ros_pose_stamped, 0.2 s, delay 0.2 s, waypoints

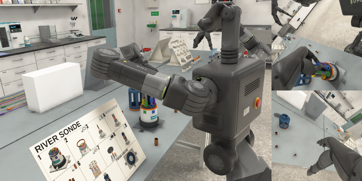R 382 -440 386, 0 0 -100, 100 0 0, 96, tips 15 -12 123, 21 106 124, 4 106 125, -13 107 122, -28 104 102. L 405 14 239, 0 0 -100, 26 97 0, 1, tips 15 -34 125, 16 -57 126, 6 -44 65, -10 -42 57, -22 -41 52. Base. Camera -345 830 626, 69 -64 -34, -69 -72 -3
right_pose: {position: {x: 0.3820, y: -0.4400, z: 0.3859}, orientation: {x: -0.707, y: -0.708, z: -0.001, w: 0.002}}
right_gripper: {position: 0.0960}
right_thumb: {thumb_x: 0.0150, thumb_y: -0.0120, thumb_z: 0.1231}
right_index: {index_x: 0.0211, index_y: 0.1057, index_z: 0.1242}
right_middle: {middle_x: 0.0040, middle_y: 0.1062, middle_z: 0.1253}
right_ring: {ring_x: -0.0125, ring_y: 0.1067, ring_z: 0.1216}
right_little: {little_x: -0.0281, little_y: 0.1044, little_z: 0.1022}
left_pose: {position: {x: 0.4052, y: 0.0135, z: 0.2393}, orientation: {x: 0.131, y: 0.991, z: -0.002, w: 0.001}}
left_gripper: {position: 0.0010}
left_thumb: {thumb_x: 0.0150, thumb_y: -0.0344, thumb_z: 0.1247}
left_index: {index_x: 0.0159, index_y: -0.0567, index_z: 0.1258}
left_middle: {middle_x: 0.0065, middle_y: -0.0441, middle_z: 0.0648}
left_ring: {ring_x: -0.0104, ring_y: -0.0418, ring_z: 0.0573}
left_little: {little_x: -0.0217, little_y: -0.0411, little_z: 0.0519}
base: {forward: 0.0000, left: 0.0000, turn_left: 0.000}

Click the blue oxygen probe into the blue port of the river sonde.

right_pose: {position: {x: 0.3817, y: -0.4400, z: 0.3860}, orientation: {x: -0.707, y: -0.707, z: 0.001, w: 0.000}}
left_pose: {position: {x: 0.4050, y: 0.0142, z: 0.2281}, orientation: {x: 0.131, y: 0.991, z: -0.002, w: 0.001}}
left_gripper: {position: 0.0003}
left_thumb: {thumb_x: 0.0160, thumb_y: -0.0432, thumb_z: 0.1222}
left_index: {index_x: 0.0172, index_y: -0.0492, index_z: 0.1237}
left_middle: {middle_x: 0.0064, middle_y: -0.0440, middle_z: 0.0646}
left_ring: {ring_x: -0.0106, ring_y: -0.0419, ring_z: 0.0571}
left_little: {little_x: -0.0213, little_y: -0.0411, little_z: 0.0518}
base: {forward: 0.0000, left: 0.0008, turn_left: -0.001}
